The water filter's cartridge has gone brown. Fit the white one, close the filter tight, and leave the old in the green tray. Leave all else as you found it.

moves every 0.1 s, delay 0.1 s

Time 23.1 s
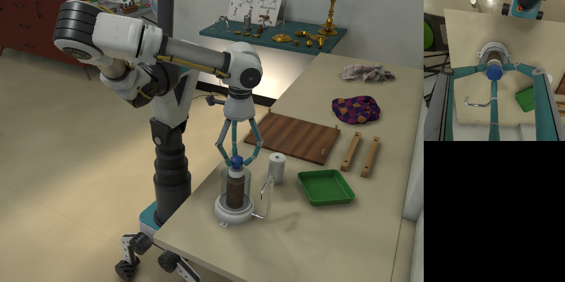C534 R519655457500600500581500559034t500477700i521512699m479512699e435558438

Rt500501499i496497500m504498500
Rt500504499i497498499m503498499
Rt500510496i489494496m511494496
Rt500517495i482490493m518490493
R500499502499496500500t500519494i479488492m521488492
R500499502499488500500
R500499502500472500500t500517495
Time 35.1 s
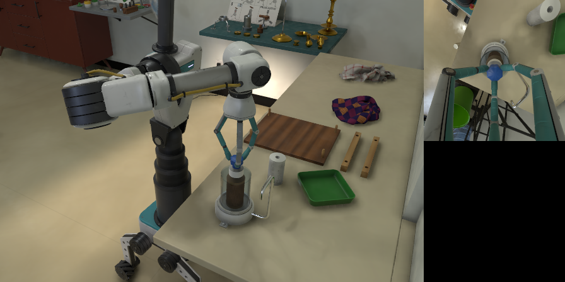C534 R519655457499600500587501451031t500479699i520511700m481511699e439589419

R500497502500513500500t500499499i501501499m499501499
R500498502500530500500t500499499i501501499m498501499
R500499502500547500500t500498500i502502500m498502500e498497502
R500499502500560500500t500496500i503502500m497502500
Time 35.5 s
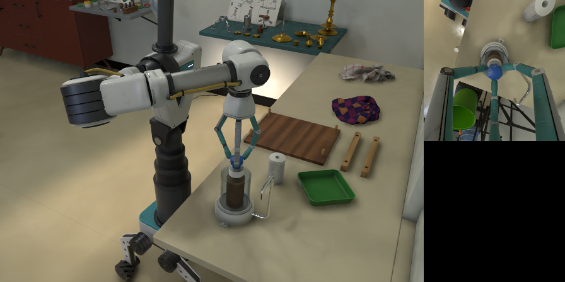C534 R519654457500600500579500439035t500477699i522512699m480512699e439588420

R500499502500565500500
R500500502500567500500t500498500e496494503
R500499501499567500500
R499499501500567500500t500499501m499500501
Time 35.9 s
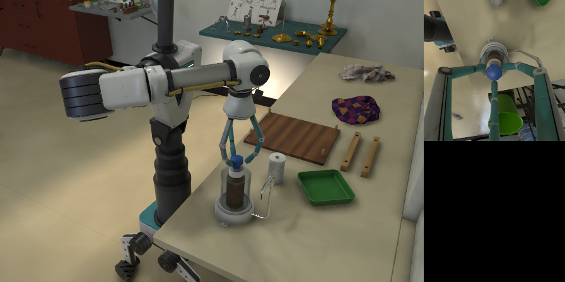C534 R519654457500600500510500400042t500473699i524514699m477514699e438584421

R499499501500567500500e495494503
R499499502500567500500
R500499502500567500500
R500499502500566500500e496493504
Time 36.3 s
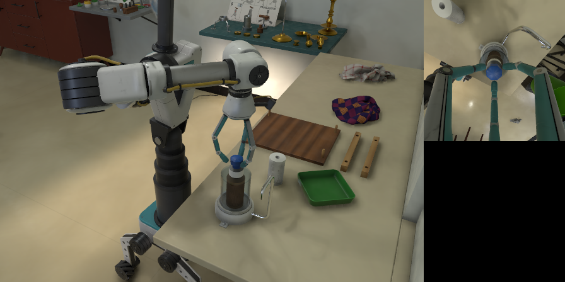C534 R519654457500600500437500422043t500472700i525514699m476514700e437581423

R500499502500566500500
R500499502499566500500
R500499501499567500500e496491505
R499499502499567500500
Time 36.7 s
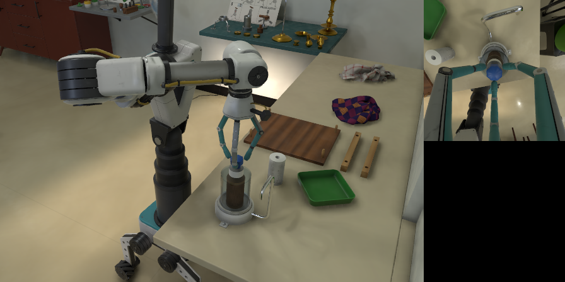C534 R519655457500600500402500479043t500472700i525514699m476514700e436578424

R499499501500567500500
R499499501500567500500e496490506
R500499502500567500500
R500499502500567500500
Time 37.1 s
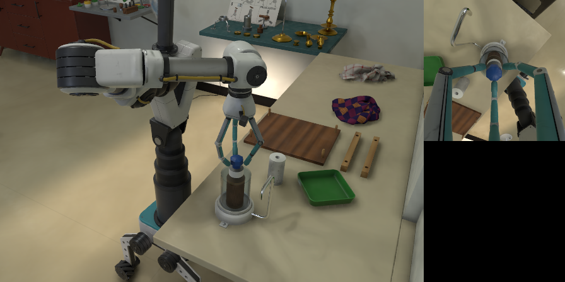C534 R519654457500600500421500561043t500472700i525514699m476514700e436573427

R500499502500567500500e497488508
R500499502500567500500
R500499501500567500500
R500499501500566500500e497486510
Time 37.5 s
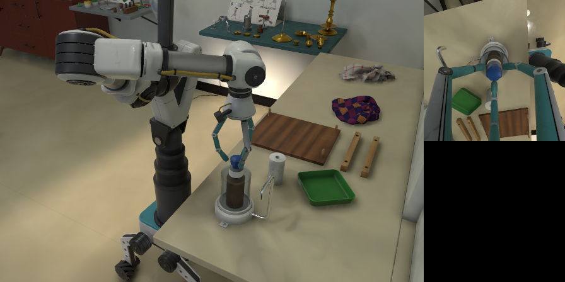C534 R519655457500600500487500599043t500472700i525514699m476514700e435567431

R499499502500566500500
R499500502500567500500e498485512
R500499501499563500500
R500499501499545500500
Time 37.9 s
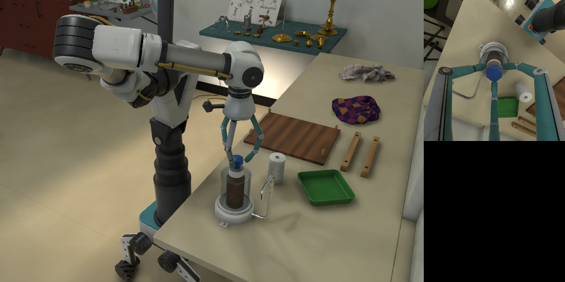C534 R519655457500600500560500580043t500472700i525514699m476514700e435561436

R500498501500524500500
hold
hold
hold
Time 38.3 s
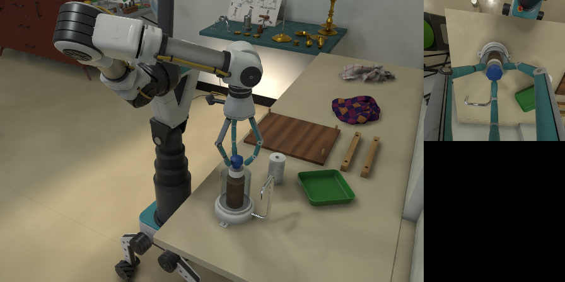C534 R519655457500600500581500558043t500472700i525514699m476514700e435559438

hold
Rt500506500i496498500m505497500
hold
Rt500506500i496498500m505497500
Rt500506500i496498500m505497500
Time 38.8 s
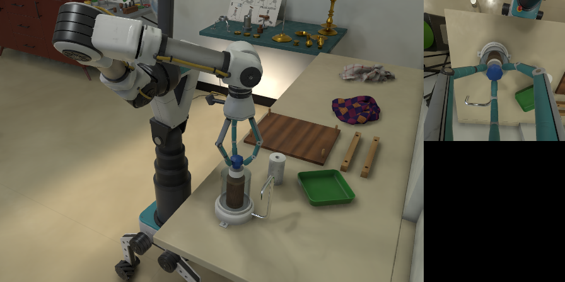C534 R519655456500600500581500559034t500478700i521512700m480512700e435559438

Rt500501500i496498500m501499500
Rt500504499i496498499m505497498
Rt500510496i489494496m513493495
Rt500516494i482490493m520489492
R500499502500496500500t500513496i485492495m516491494
R500499502500488500500t500512497
R500499502500473500500e499513489
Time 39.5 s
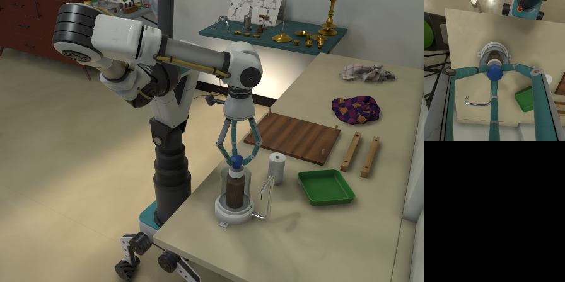C534 R519655456500600500578500562030t500479699i519511699m481510699e435559437

R500498502500454500500i486491495
R500498502500439500500e498523482
R500498502499431500500t500514496i485490494m519491494
R500498502499429500500
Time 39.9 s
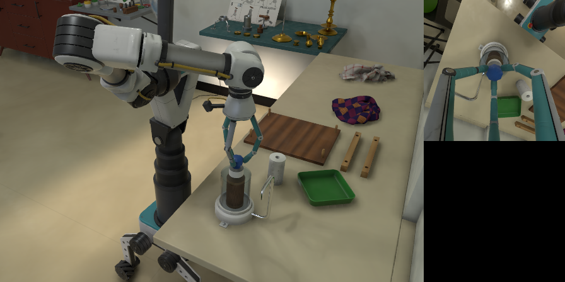C534 R519655456500600500529500596030t500479699i519511699m481510699e435565433

R500498502500429500500t500512497i487491496m517493495e499522485
R499498502500428500500t500513496i485491495m518492494
R499498502500428500500t500515495i483490494m520491493e499522486
R499498502500428500500t500516495i481489493m522489492
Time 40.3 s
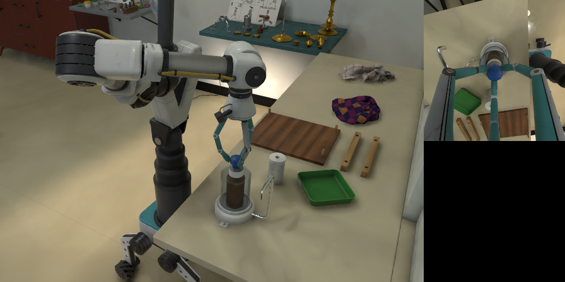C534 R519655456500600500448500586030t500479699i519511699m481511699e435571428

R499498502500429500500t500517495i480488492m523488492e500520488
R499498502500429500500m523489492
R499497502500428500500
R499497502500428500500e500515492
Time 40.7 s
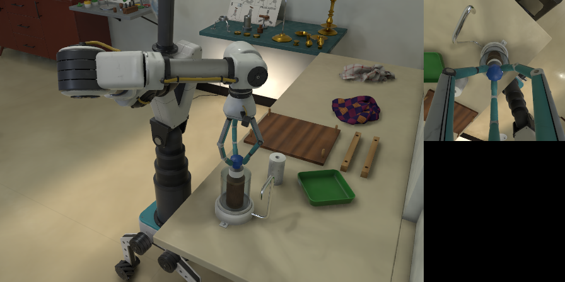C534 R519655457500600500402500520030t500479699i519511699m481510699e436576425

R499497502500428500500
R499497501500428500500e500517491
R499497501500428500500
R499497501500428500500
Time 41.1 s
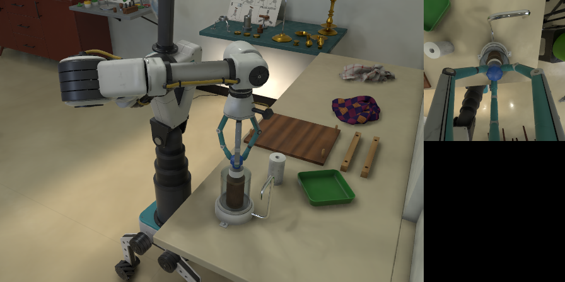C534 R519655457500600500420500440030t500479699i519510699m481510699e437581423

R499497501500429500500e501514494
R499497501500429500500
R499497501500428500500
R500496501500428500500e500513494
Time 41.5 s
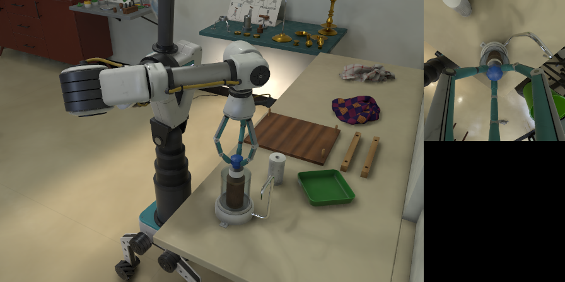C534 R519655457500600500490500401030t500479699i519510699m481510699e438584421

R500496501500428500500e501514494
R500496501500428500500e500514494
R500496501500428500500e500512495
R500497501500441500500
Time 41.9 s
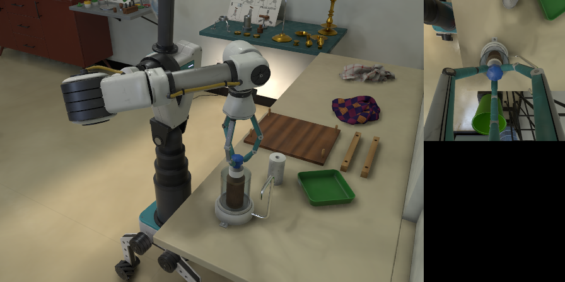C534 R519654457500600500567500426030t500480699i520510699m482511699e439588420

R500499501500463500500
hold
Rt500513496i482490494m518489493
R500499502t500511497i485492495m515491495
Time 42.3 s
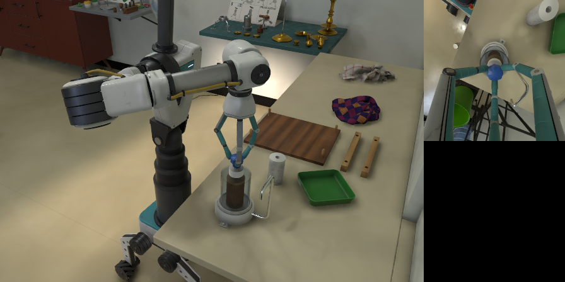C534 R519654456500600500587500451030t500480699i520510699m482511699e439589419

hold
Rt500503501i498499500m501499500
hold
Rt500504501i498499500
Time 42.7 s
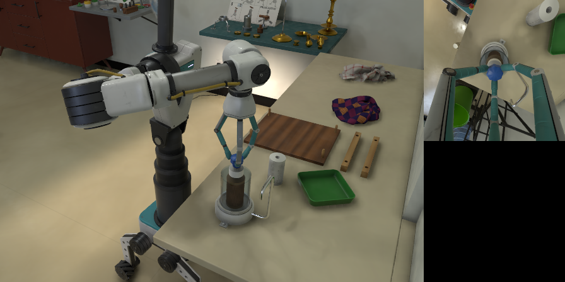C534 R519654457500600500587500451032t500479701i521511700m480511700e439589419

hold
Rt500504500
Rt500504500
hold
hold
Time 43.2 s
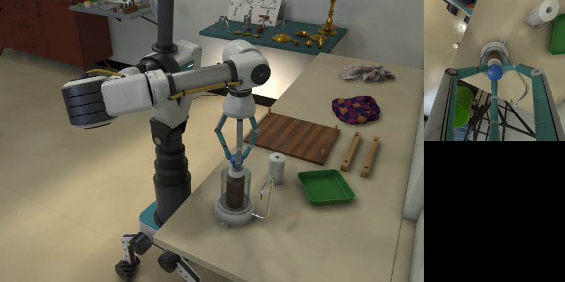C534 R519654457500600500587500451033t500479702i521511700m480512700e439589419

hold
hold
R500495501
R500490501
R500481501
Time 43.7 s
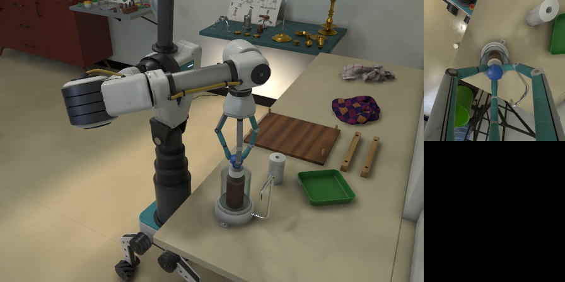C534 R519653456500600500587500451033t500479702i521511700m480512700e439588420

R500473502500501500500
R498468501500507500500
R495469499500513500500
R488487493500519500500
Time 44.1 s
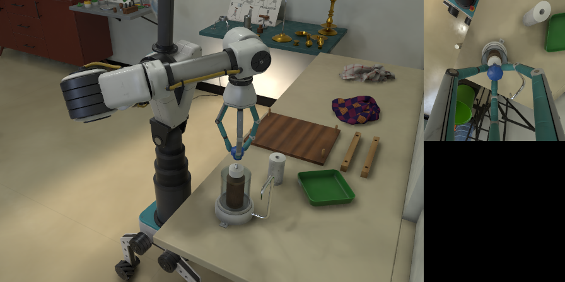C534 R518644456500600500584500445032t500479702i521512700m480512700e438585421

R479509486500522500500e474517496
R473528481500524500500e465529493
R471535479500525500500
R471537479500525500500
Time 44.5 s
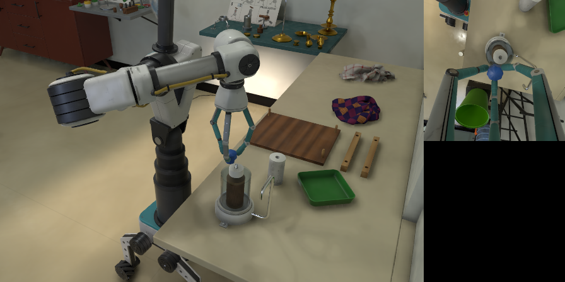C534 R511650450500600500566500425032t500479702i521512700m480512700e429591420

R471537480499524501500
R470537480499524501500
R470537480499524500500
R472537480500525500500
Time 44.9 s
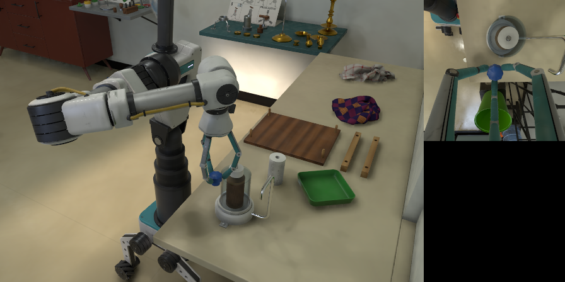C534 R501663443500600500543500410032t500479702i521512700m480512700e416601419

R474538482500525500500
R480541486500524500500
R486545491499524500500
R492551496499520500500
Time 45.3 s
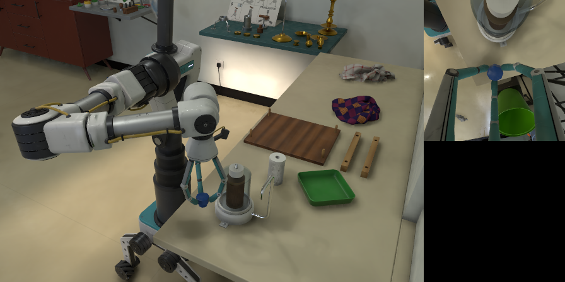C534 R494677437500600501515501401032t500479702i521512700m480512700e407611421

R497553499499517500500
R499550501
R500542501
R500528501
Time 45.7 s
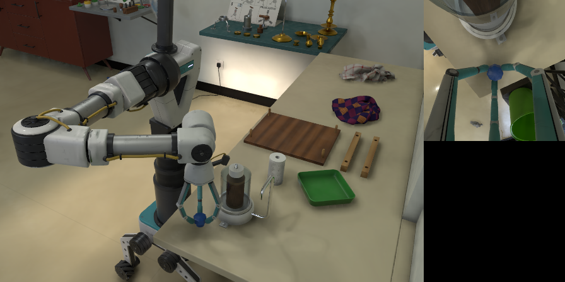C534 R493694436500600500500500400032t500479702i521512700m480512700e406614421

R500516501
hold
hold
hold
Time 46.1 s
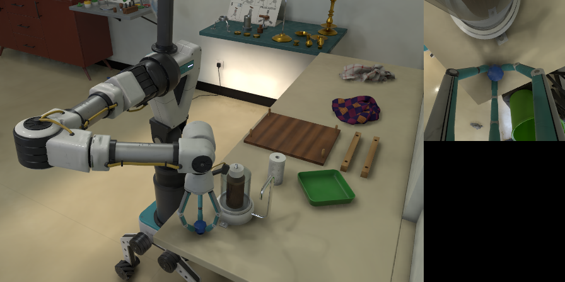C534 R493698436500600500500500400032t500480702i521512700m480512700e406615421

R500500502t500495499i505503500m495503500
Rt500489502i506504500m494504500
Rt500488502i506504500m494504500
Rt500488502i502501500m497501500
Rt500488501m500499499
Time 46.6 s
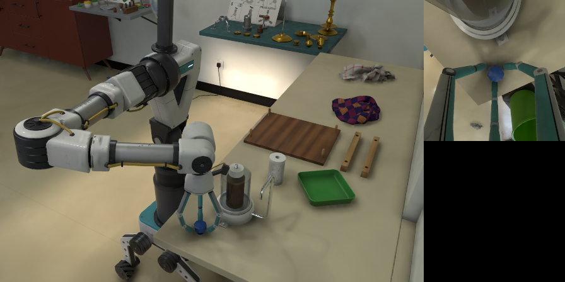C534 R493699436500600500500500400049t500469703i527516700m474516700e406615421

Rt500488501i498499499
Rt500488501
Rt500488500i499499500
R500499501500501500500t500488500
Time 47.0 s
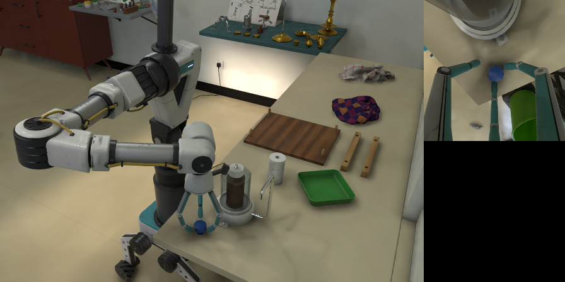C534 R493699436500600500500500400058t500453705i525515699m475515699e406615421

Rt500488499
Rt500488499
Rt500488499
Rt500488499
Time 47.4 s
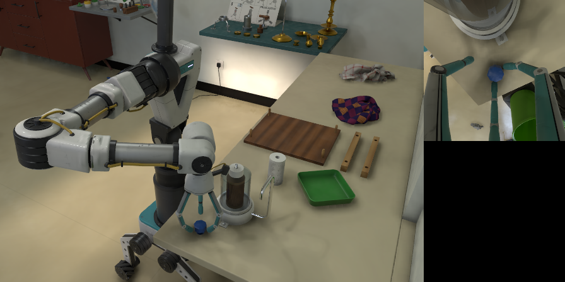C534 R493699436500600500499500400067t500439704i525515700m475515699e406615421

Rt500488498
R500494502t500485498
R500485502t500487498
R500473502500499499500t500491499
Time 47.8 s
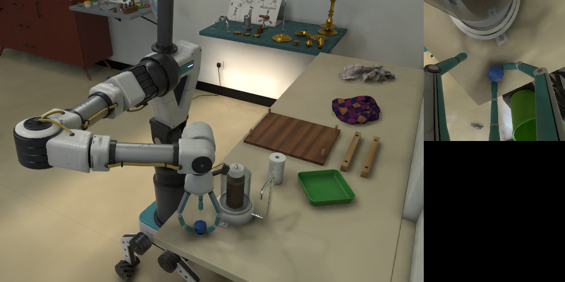C534 R493698436500600500499500400080t500420702i525515700m475515699e406615421

R501462502500499497500t500492499
R504458504501498493500t500493499
R509459506502497487500t500493499
R512465507502495482500t500493499
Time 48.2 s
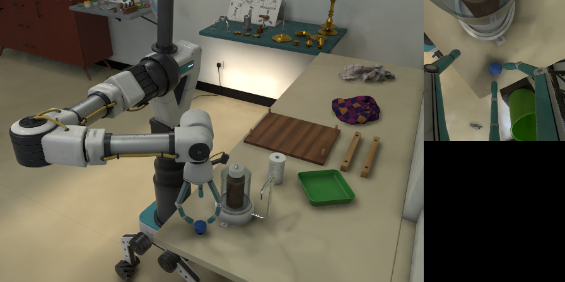C534 R494686437505600501501500400087t500409700i525515700m475515699e402615423

R514469508502494479500t500494499
R515471508503494477500
R516472508503494477500
R516472508503494477500
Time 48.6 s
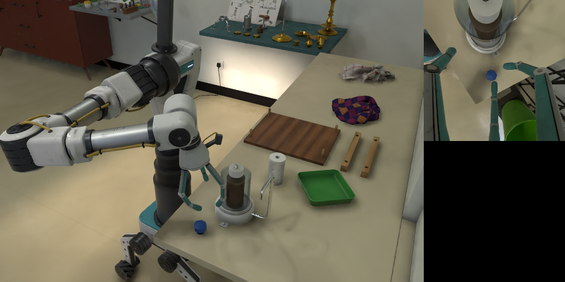C534 R500676439529596505508503400092t500402699i525515700m475515699e392625428

R516472508503494477500
R516472508503494476500e477532521
R516473508503494476500
R516474508503494476500
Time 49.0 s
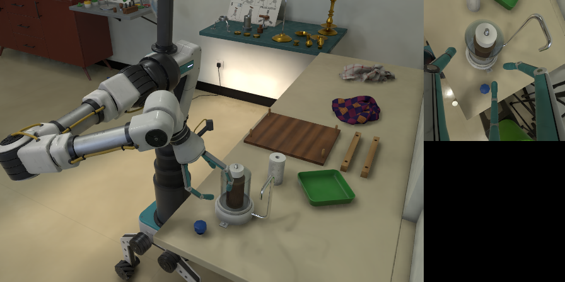C534 R508666442553584511516503401092t500402699i525515700m475515699e385635433

R517474508503494477500
R517479507502495478500
R516489507502495481500
R513505507502497486500
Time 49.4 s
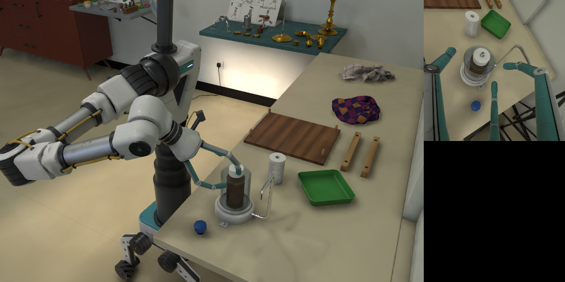C534 R514657445571568518523501403092t500402699i525515700m475515699e381643439

R511523506501498492500
R509535505e491512512
R507541505
R506536506
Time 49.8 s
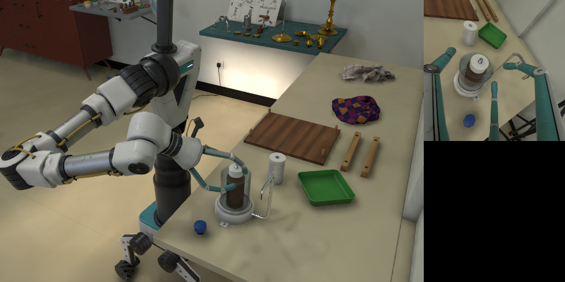C534 R519664446577560520525500403092t500402699i525515700m475515699e379647442

R504528507
R502518507
R501511506
R500505505
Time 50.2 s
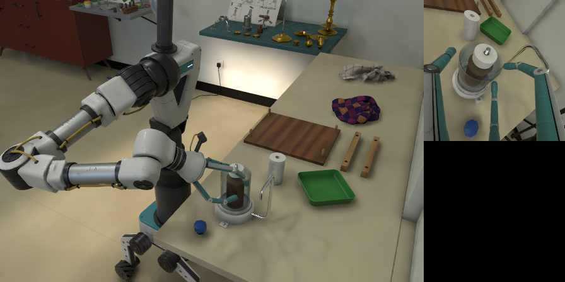C534 R520674448577560520525500403092t500402699i525515700m475515699e378649443

R500502503
hold
hold
hold
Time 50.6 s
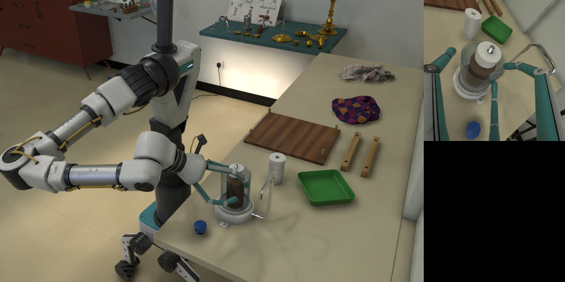C534 R520675448577560520525500403091t500403699i525515700m475515699e378649444

Rt500502499
Rt500511503
Rt500512503
Rt500513503
Rt500509501
Rt500508500
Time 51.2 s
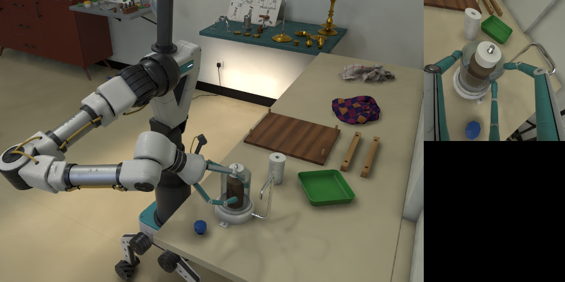C534 R520675448577560520525500403081t500418702i525515700m475515699e378649444

Rt500508500
Rt500510500
Rt500513501i499498499m501498500
Rt500517502i499497499m501496501
Rt500520502i498495498m501494500
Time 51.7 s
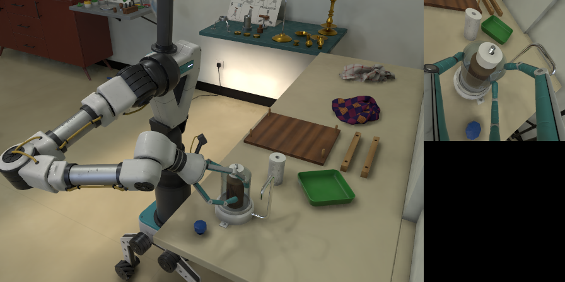C534 R520675449577560520525500403079t500423701i526516700m475516700e378649444

Ri498494498m502492500
Ri497492498m502491499
hold
R500494500
R500487500
R500473500
R500456500
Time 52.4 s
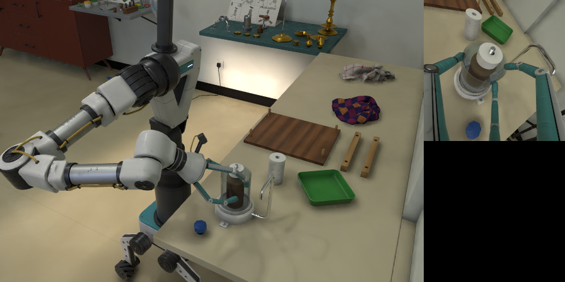C534 R520674449577561520525500403078t500423701i525516699m475516700e378649443

R500443500e508486487
R500434500e511480483
R500432501e512476482
R500430502
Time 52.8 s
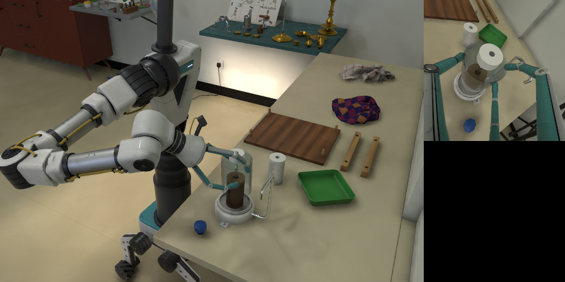C534 R520655448577561520525500403078t500424701i525517699m474517701e382642437

R500430503
R500430503
R504438497500502499500
R511451487500504499500
